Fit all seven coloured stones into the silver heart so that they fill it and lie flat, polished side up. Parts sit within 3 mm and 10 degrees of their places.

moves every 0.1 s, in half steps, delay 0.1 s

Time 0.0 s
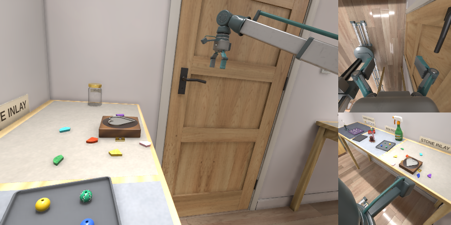C516 R559506487500600500475500597096e578457472

hold
B503500501
B512500505
B524500509
B536500514
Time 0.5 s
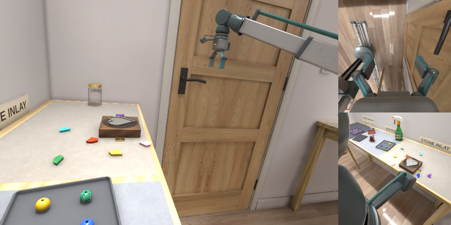C516 R556505485500600500474500597096e575457471

B546500517
B554499521
B561497523
B565496525
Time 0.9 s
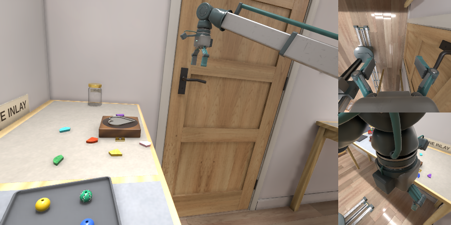C516 R528506470500600500469500595096e552457458

B566496525
B564495525
B561493524
B556492522
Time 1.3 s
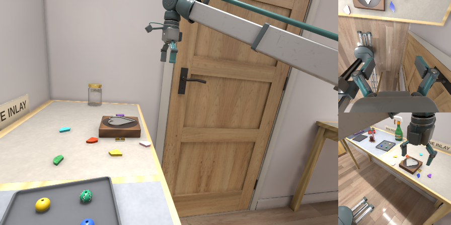C516 R492506448500600500462500592096e516457438

B549493519
B539494515
B529495512
B518497507
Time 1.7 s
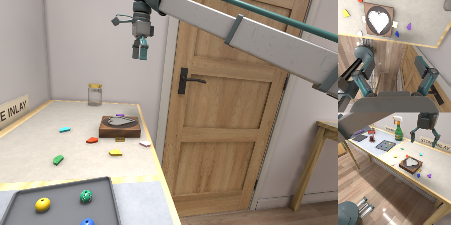C516 R467506432500600500457500590096e490457422

hold
hold
hold
hold
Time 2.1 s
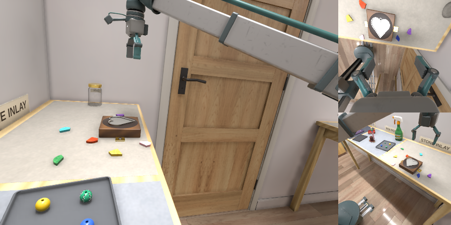C516 R464506430500600500456500590096e484457418

hold
hold
hold
hold
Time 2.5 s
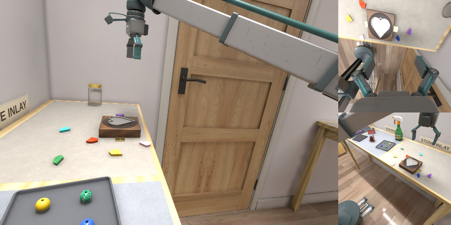C516 R464506430500600500456500590096e484457419

hold
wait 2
R496508492500510500460
R493518482500524500460
R486536461500550500460
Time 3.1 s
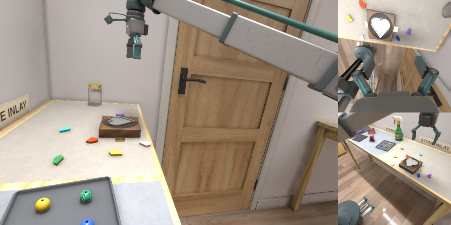C516 R463506430500600500457500590096e484457418

R479554441500574500500
R472574420500598500460
R469588408500614500460
R466596400500624500500
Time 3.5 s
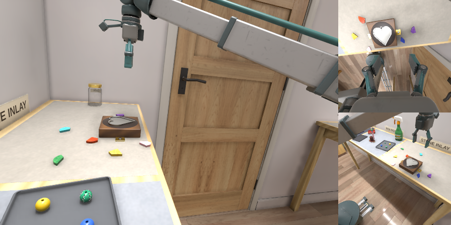C516 R460513422500600500491500600064e482464411

R466600398500630500500
R464602398500632500500
R464604398500632500500
R464604398500632500500
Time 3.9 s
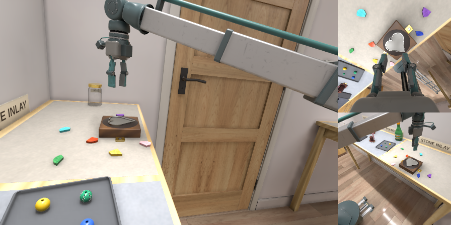C516 R455529405500600500557500582038e477478396

R466606398500630500500
R469600406500618502500
R472594418500604502500
R479576439500580502500
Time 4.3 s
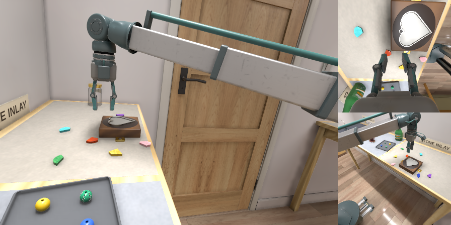C516 R450544391501600500595499532038e472493382

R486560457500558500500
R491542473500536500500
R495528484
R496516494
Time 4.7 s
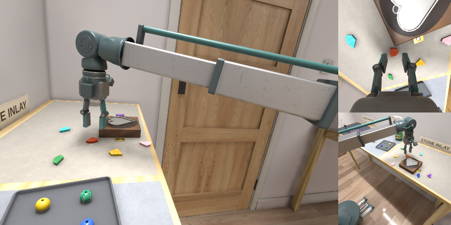C516 R446557381500600500599500487038e470503374

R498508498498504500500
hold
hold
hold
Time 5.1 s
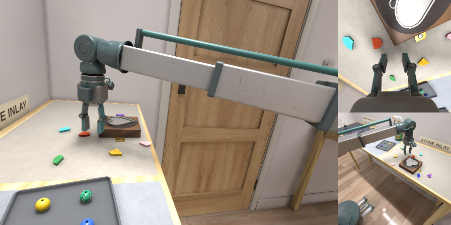C516 R446559380500600500598500483038e470505374

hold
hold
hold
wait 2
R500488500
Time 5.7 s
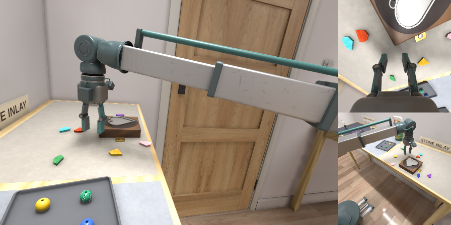C516 R446559380500600500598499483038e470505374

R496474504
R483462517502502502500
R466460534502504500500
R441474557500508500500
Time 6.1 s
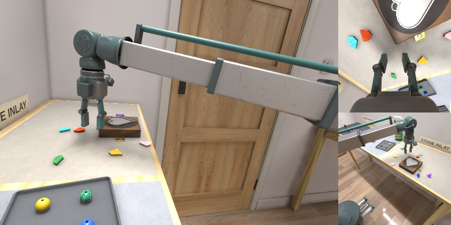C516 R445555381500600500598500482038e469502374

R424494572500510500500
R422520572500510500500
R432536562500508500500
R454544541500506500500
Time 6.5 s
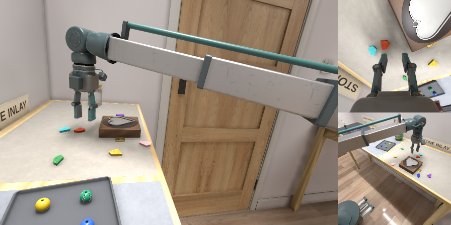C516 R433555392500600500597500477038e458500383

R475542525
R489536511
R496526504
R498516502
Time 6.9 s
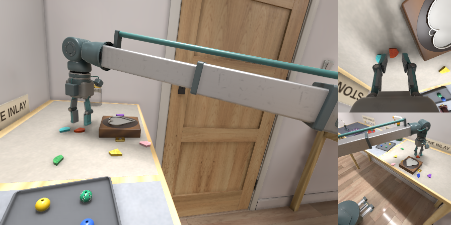C516 R429561396500600500597500475038e452506389

hold
hold
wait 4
R502506500500498500500
R502514502500494500500
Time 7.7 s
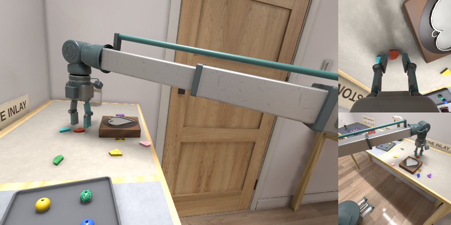C516 R429563396500600500597500475038e452508389

R502520502
R500520502
R500518502500498500500
hold
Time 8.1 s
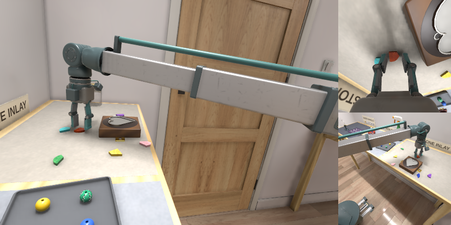C516 R429565396500600500597500478038e453510389

R500508500
hold
R500502500500500500486
hold
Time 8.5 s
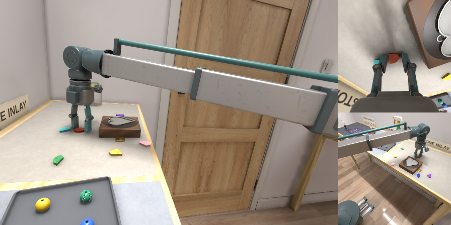C516 R429567397500600500598500478038e453511389

hold
hold
hold
R500500500500500500494
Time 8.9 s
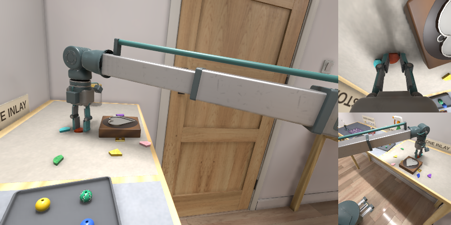C516 R429567397500600500598500478027e452511389

hold
hold
R500484500
R504464502500504500500
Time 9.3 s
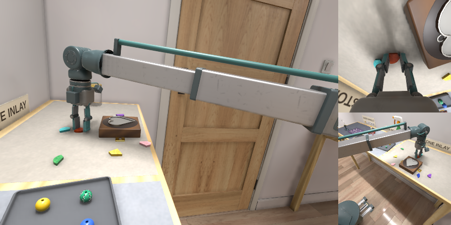C516 R429567397500600500598500478027e452511389

R518434507500514500500
R537412518500530500500
R570410534500560500500
R599424550500584500500
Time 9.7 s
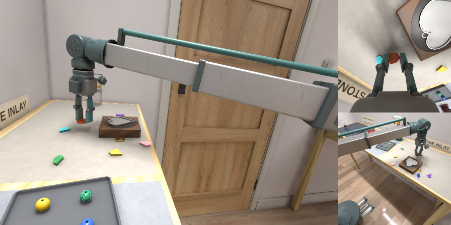C516 R432556398500600500595500469027e455504390

R613458556500596500500
R609490554500594500500
R586514543500576500500
R560526529500554500500
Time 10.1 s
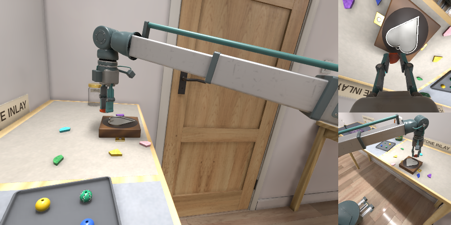C516 R449550407500600500568500427027e470496397

R535528518500532500500
R520524509
R508516504500508500500
hold
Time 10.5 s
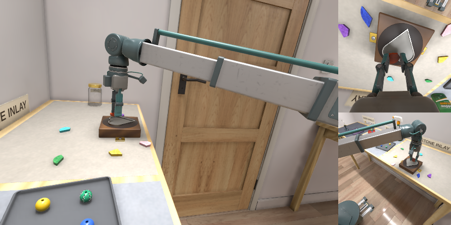C516 R455554410500600500553500415027e478500400

hold
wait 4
R500504500
R500506500500498498500
R500510500
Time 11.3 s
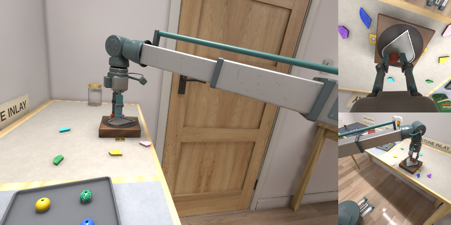C516 R456555410500600500552500415027e479501400

R500510500
R500512500
R500510500
R500510500
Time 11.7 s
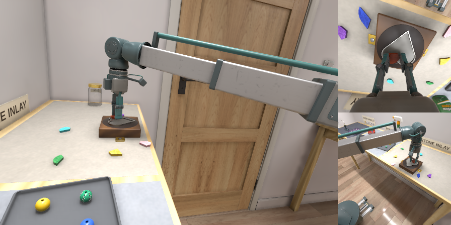C516 R456556410500600500553500415027e478502400

R500508500
R500506498
R498502498
hold
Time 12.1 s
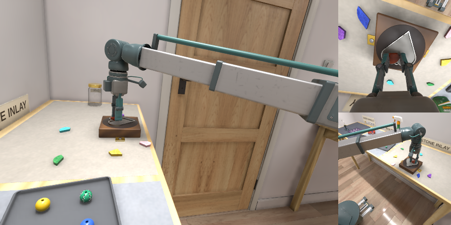C516 R456558410500600500553500415027e478503400

R498500498
hold
hold
R500500500500500502510
R500500500500500500505
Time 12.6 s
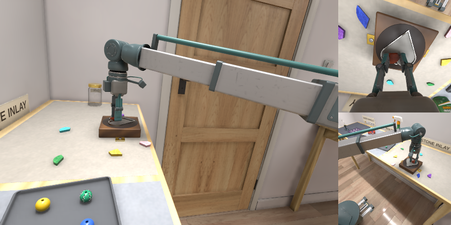C516 R455558410500600500553500415027e478504400

hold
R500500500500500500500
R500492498
R504480496
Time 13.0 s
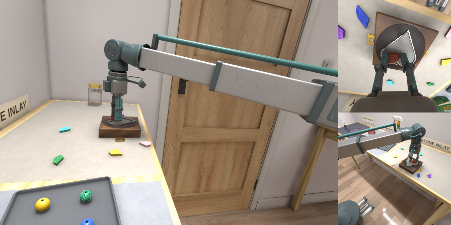C516 R455558409500600500553500415032e478504400

R517464485500504500500
R538452468500508500500
R565454446500514500507
R590468423500520500500
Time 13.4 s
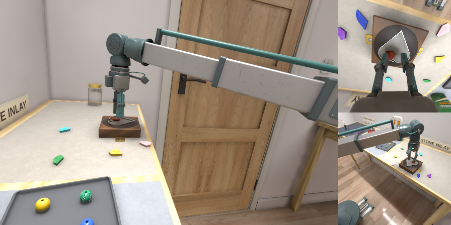C516 R459552407500600500551500414032e480499398

R605490410500524500500
R612514404500524500500
R603534410500522500500
R588550423500518500500
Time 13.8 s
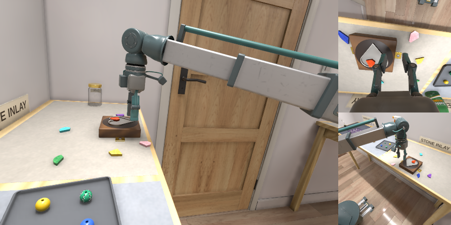C516 R475551392500600500539500408039e496497386

R567554444500514500500
R544552464500510500500
R523544479
R511534491
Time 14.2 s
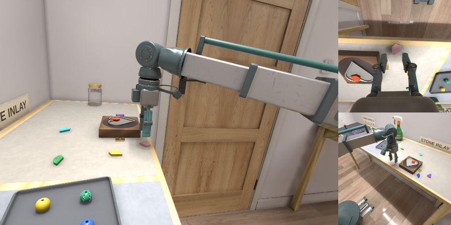C516 R486559383499600500532501405039e509504376

R504522496
hold
hold
hold
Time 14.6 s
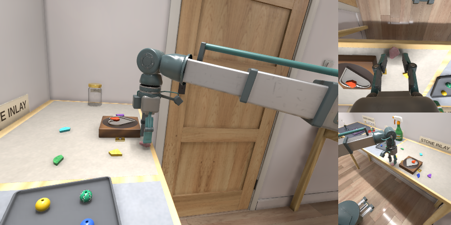C516 R487563382500600500531500405039e510508374

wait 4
R500508500500502500500
R500516500
R502520500
R502520498
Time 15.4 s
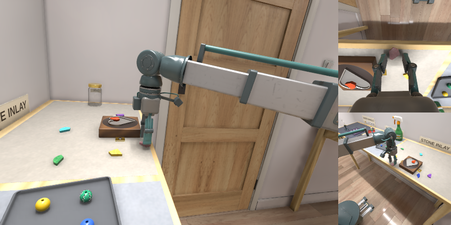C516 R487564383500600500531500405039e510509374

R502516498
R500512500
hold
hold
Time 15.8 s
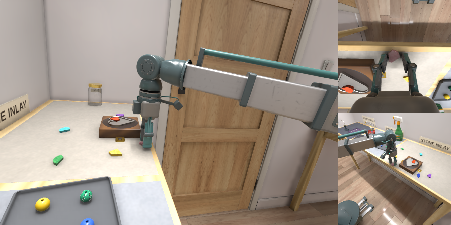C516 R487567382500600500531500405039e511512374

R500502500500500500486
hold
hold
hold
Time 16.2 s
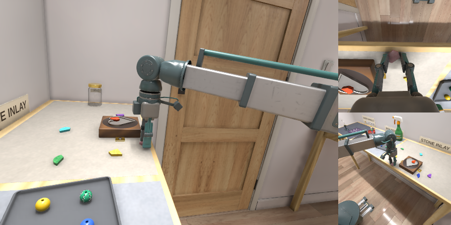C516 R487567382500600500531500405029e510512374

R500500500500500500493
hold
hold
R498484502500496500500
R496466504500486500500
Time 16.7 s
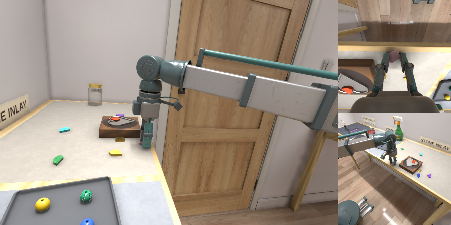C516 R487567382500600500531500405029e510512374

R487442513500460500500
R477428523500428498500
R468430532500398498500
R462438538500380498500
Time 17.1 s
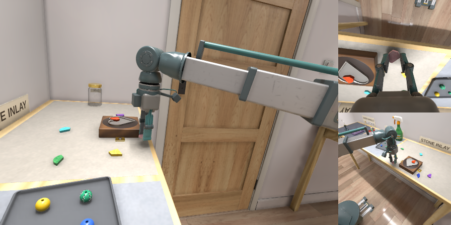C516 R485560384500600500547500412029e509506376

R460452540500370500500
R458460542500366500500
R458470542500364500500
R458478542500362500500
